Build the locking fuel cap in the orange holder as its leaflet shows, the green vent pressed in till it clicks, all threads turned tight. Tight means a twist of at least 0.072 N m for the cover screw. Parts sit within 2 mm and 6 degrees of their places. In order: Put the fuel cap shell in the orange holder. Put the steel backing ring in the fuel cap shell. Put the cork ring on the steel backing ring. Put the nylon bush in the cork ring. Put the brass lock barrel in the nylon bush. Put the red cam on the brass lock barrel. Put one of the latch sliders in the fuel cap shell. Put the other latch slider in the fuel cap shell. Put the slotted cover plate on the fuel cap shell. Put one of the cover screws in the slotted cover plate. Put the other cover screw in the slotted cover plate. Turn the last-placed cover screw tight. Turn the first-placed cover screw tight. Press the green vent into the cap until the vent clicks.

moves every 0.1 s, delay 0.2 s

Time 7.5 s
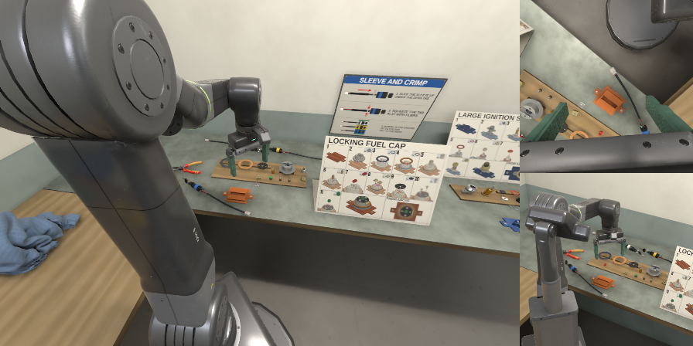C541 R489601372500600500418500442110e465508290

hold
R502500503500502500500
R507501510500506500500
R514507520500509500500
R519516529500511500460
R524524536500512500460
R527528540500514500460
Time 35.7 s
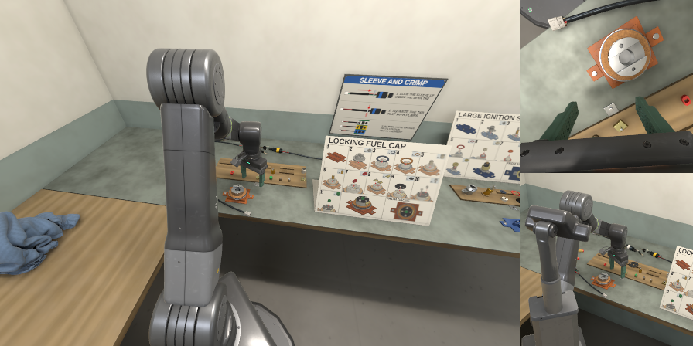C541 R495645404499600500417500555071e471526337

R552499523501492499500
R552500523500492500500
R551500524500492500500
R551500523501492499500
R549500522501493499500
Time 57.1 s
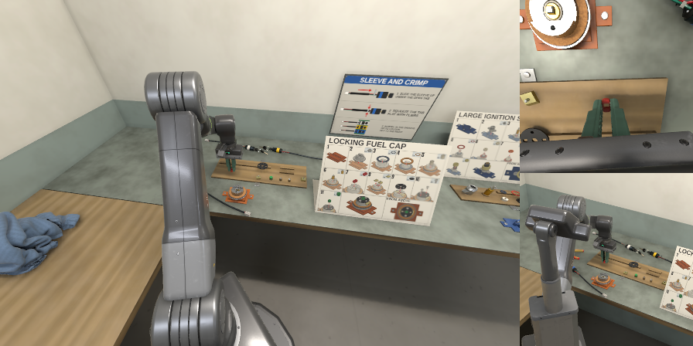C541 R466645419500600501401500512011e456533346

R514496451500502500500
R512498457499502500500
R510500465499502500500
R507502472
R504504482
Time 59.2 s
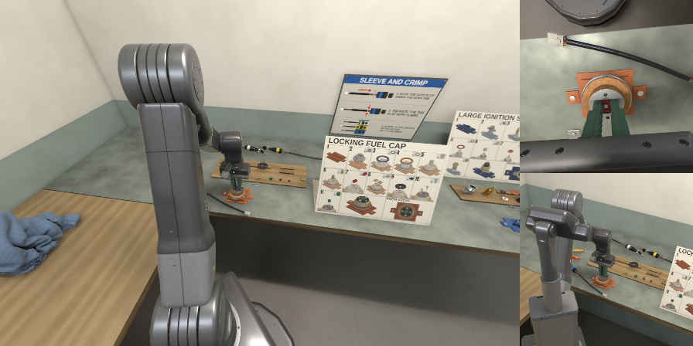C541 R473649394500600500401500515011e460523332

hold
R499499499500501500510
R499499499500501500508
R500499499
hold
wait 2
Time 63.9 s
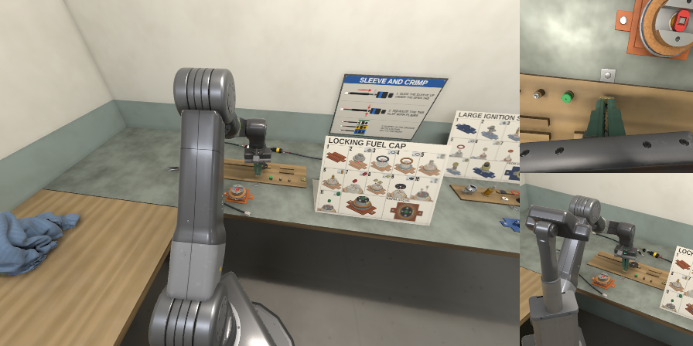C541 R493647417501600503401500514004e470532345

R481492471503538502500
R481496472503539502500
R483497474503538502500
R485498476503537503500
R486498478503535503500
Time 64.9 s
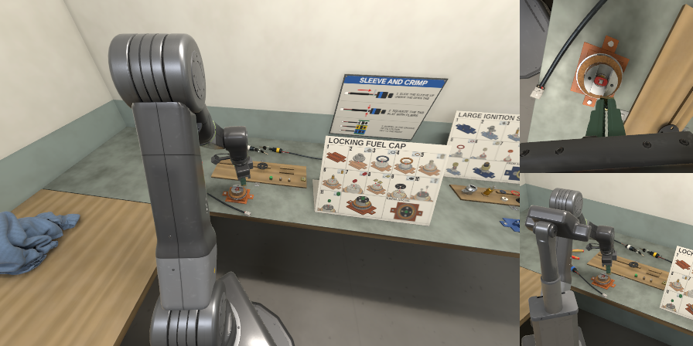C541 R478643395502599513482488598004e462518324

R499504497
hold
hold
hold
hold
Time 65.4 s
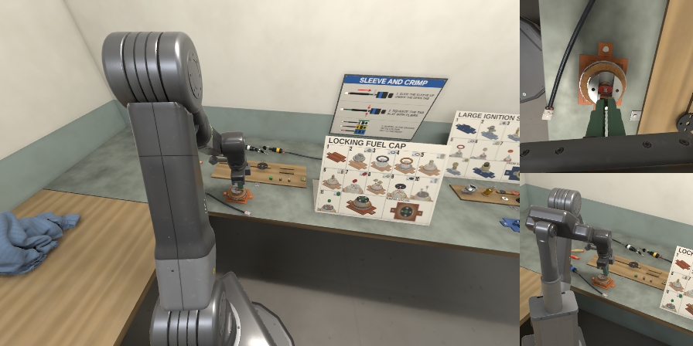C541 R477645393502599514496486599004e462518324

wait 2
R499502498
R499504498
R499503497
R499501497
R500500498497500500500
R500501499492500501500
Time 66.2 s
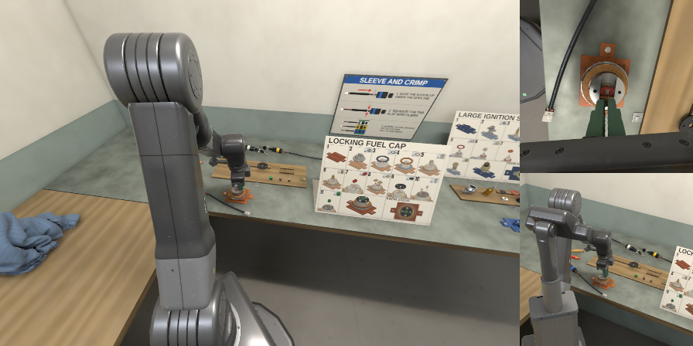C541 R477646392502599514496486599004e462518325

R500502500490500502500
R500502500491500502500
R499503500
R498503500
R499502499
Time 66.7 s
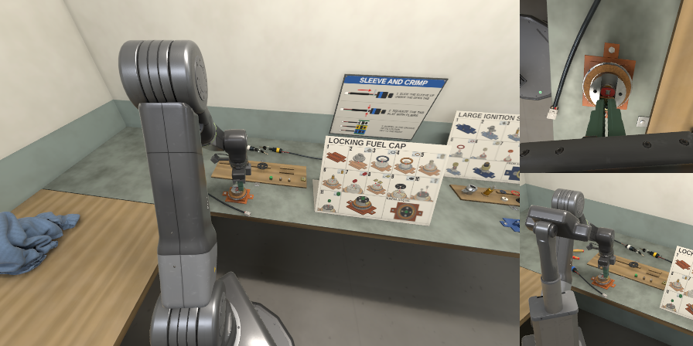C541 R477648393500600500496500600004e462522330

hold
hold
R500500499
R500499499500500500510
R500499499500500500509
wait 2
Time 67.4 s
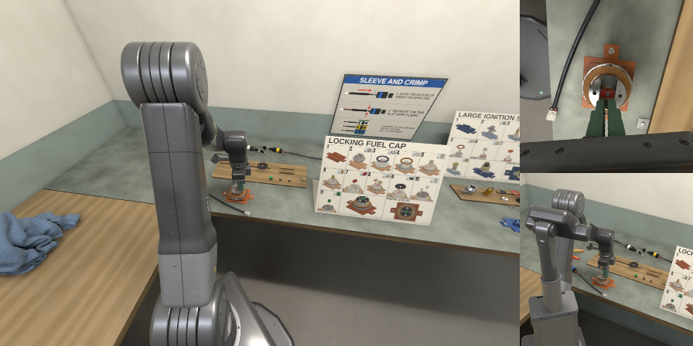C541 R477648393500600500496500600014e462522331

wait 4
R502492500
R508486501
R522487506500501500500
R536493511500501500503
R547497515
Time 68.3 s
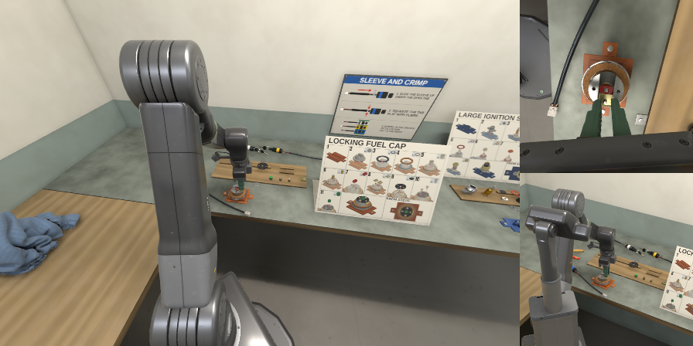C541 R480644394500600500496500600013e465521330

R553499517
R555500517500500499500
R555500517
R555500517
R555500517
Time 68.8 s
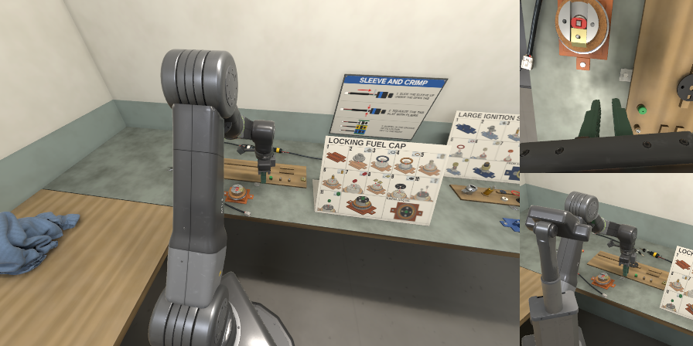C541 R506643402500600500497500600016e478527338

R554500517
R552500516
R546502514
R539504512
R529509509500501500500
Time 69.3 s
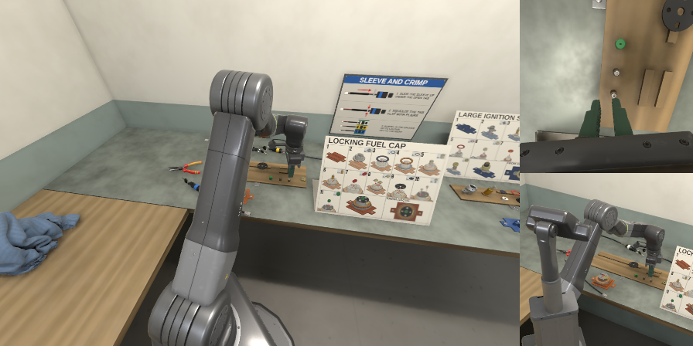C541 R535644412500600500497500600016e493538347

R519514506
R510513503
R504510500501500499500
hold
R499501499
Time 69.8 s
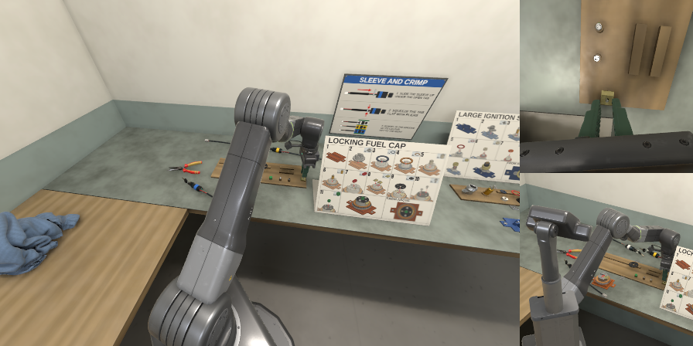C541 R547650416500600499498501600016e499546351

hold
hold
hold
R500503499
R500507499500499500500
R500507499
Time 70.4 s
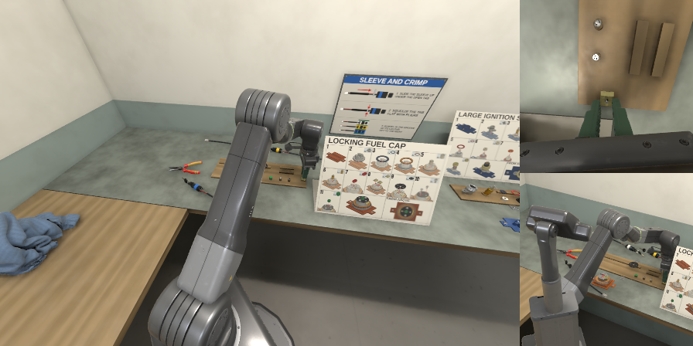C541 R547651416500600500498500600016e499546352

R500504499
R500503499
R500502499
R499501499
R499500499500500500484
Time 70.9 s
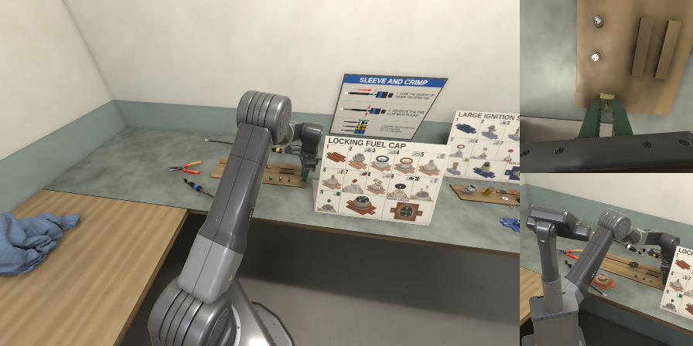C541 R547654416500600500497500600016e499548352

hold
hold
hold
hold
hold
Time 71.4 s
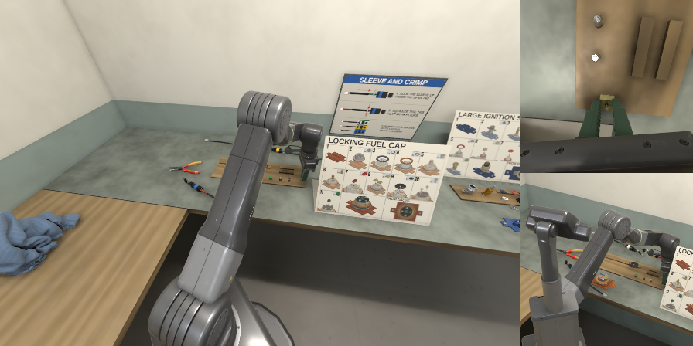C541 R547655416500600500497500600004e499548353

hold
hold
R500490499501500500500
R498481499
R489472496502500500500
R477470493502500499500
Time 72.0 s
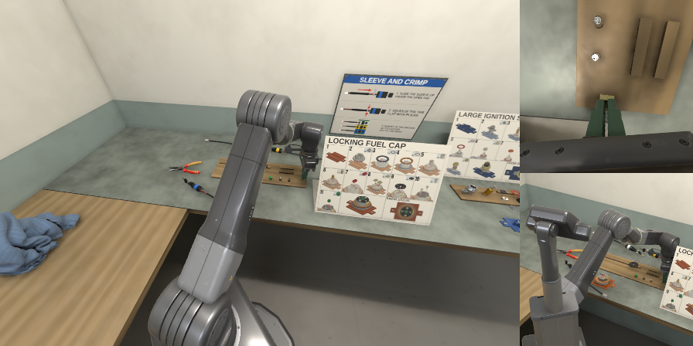C541 R547651416500600500497500600004e499546351

R462478489502500499500
R450490486502500500500
R445497485502500500500
R444498484502500500500
R444499484502500500500
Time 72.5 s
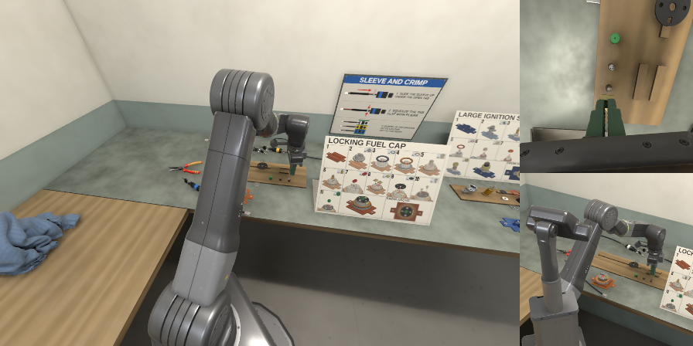C541 R523642409501600505497495600004e486532341

R444499484503500500500
R444499484503500500500
R445498484503500500500
R446498484
R448499485502499500500
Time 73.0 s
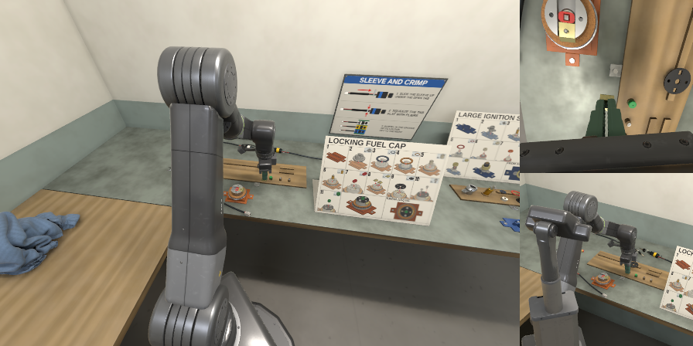C541 R493642401502599510497490599004e470522331

R454500487502500500500
R460500488502500500500
R468501490
R475503492501500501500
R484506495501500501500
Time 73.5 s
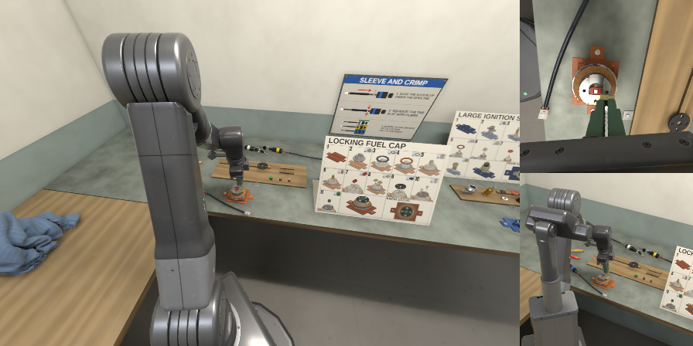C541 R472642395503599513497487599004e460518324

R492506497
R497504498
hold
hold
hold
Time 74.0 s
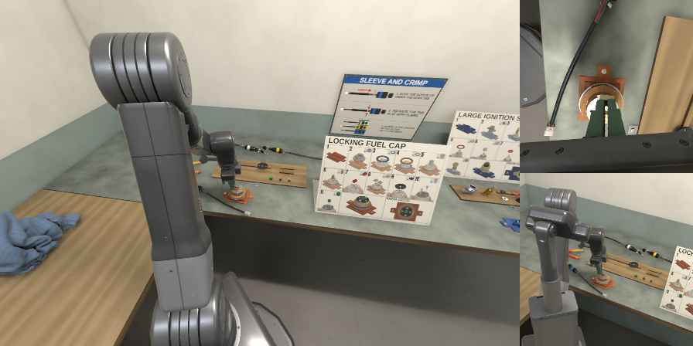C541 R468645394502599513497487599004e458518325

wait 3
R500501499
R500503498
R500503497
R499501496
R499501498497500500500
R500501499493500501500
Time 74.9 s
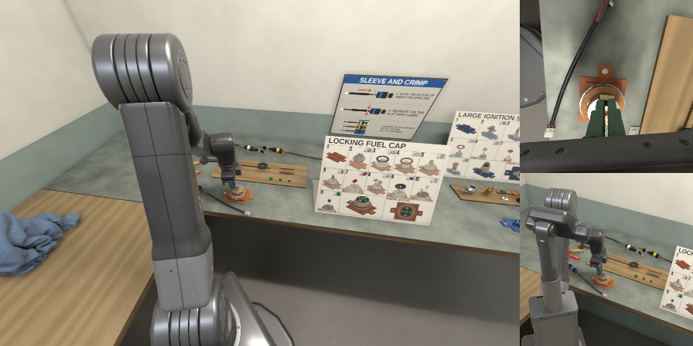C541 R468646394502599513497487599004e458519325

R500502500490500502500
R500502500491500502500
R501503500495500501500
R501503499
hold
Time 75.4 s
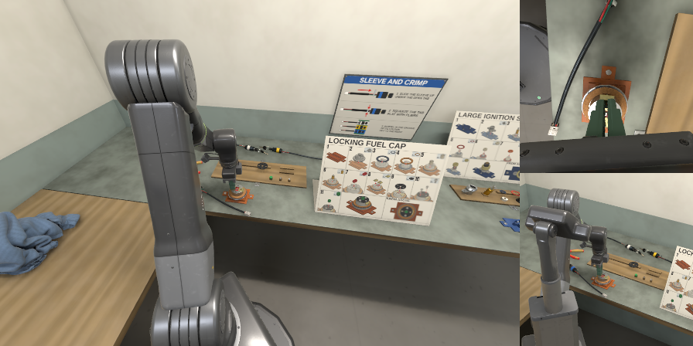C541 R469647394500600500497500600004e458522331

R500501499
hold
hold
R500500499
R500499499500500500510
R500499499500500500509
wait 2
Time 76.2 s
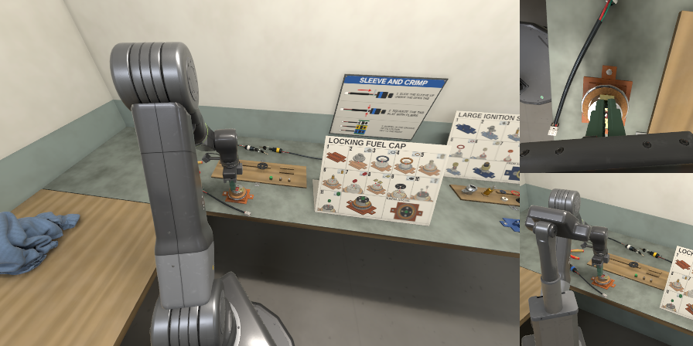C541 R469648394500600500497500600004e459522331

hold
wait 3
R502492502500496500500
R506485508500492500500
R516487521500489500500
R525494535500487500540
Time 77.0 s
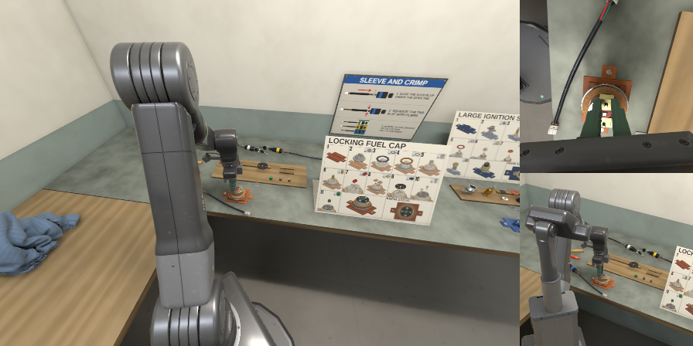C541 R470645396500600500491500600013e459521330

R531499545500485500540
R534500549500484499540
R536500550501484499540
R535500549501484500540
R531502543501485500520
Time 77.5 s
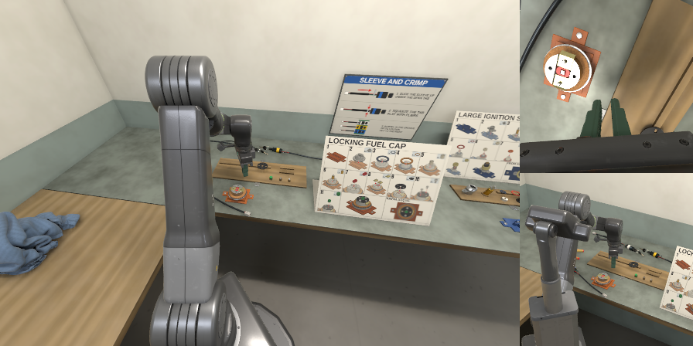C541 R486644419500600500464500593043e467532346

R527505537501486500500
R520511527501488500500
R513516518500491500500
R506515509500495499500
R502512503
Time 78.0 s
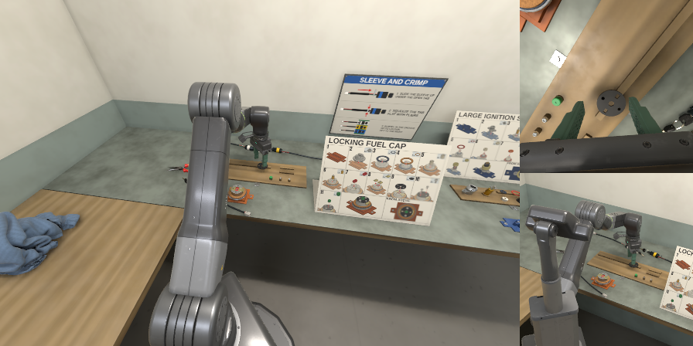C541 R499648438499600499443500582063e474547359

R500506499501500500500
hold
R500498499
hold
hold
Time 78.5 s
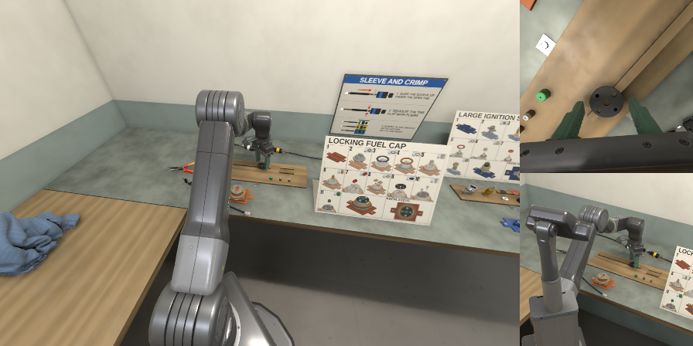C541 R500652439500600500442500581063e474549361

hold
R500503499
R500506499
R500505499
R500502499
R500501499
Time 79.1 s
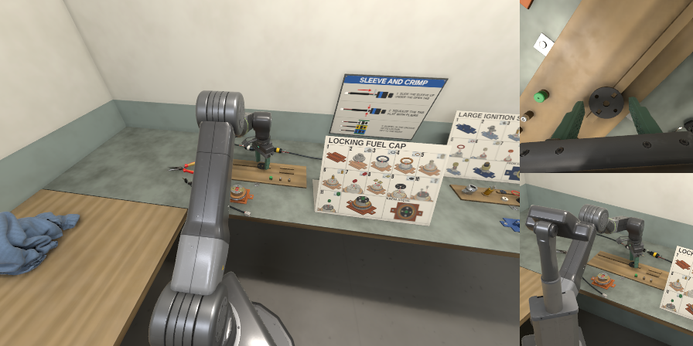C541 R500654439500600500442500581063e474550362

R500501499
R500501499500500500460
R500500498500500500460
R500499498500500500460
hold
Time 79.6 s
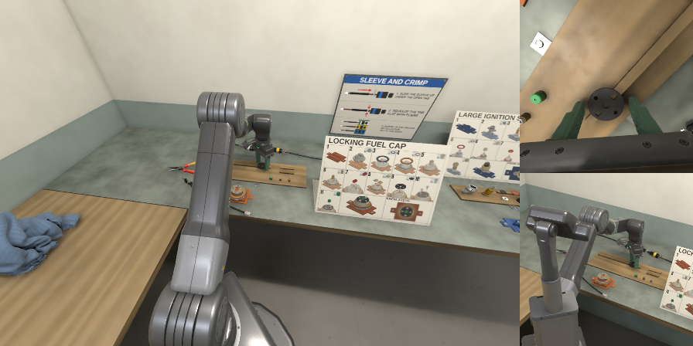C541 R500655439500600500442500581063e474551362

R499499499500500500460
R499499499500500500490
R500499499500500500490
R500499499501500500490
hold
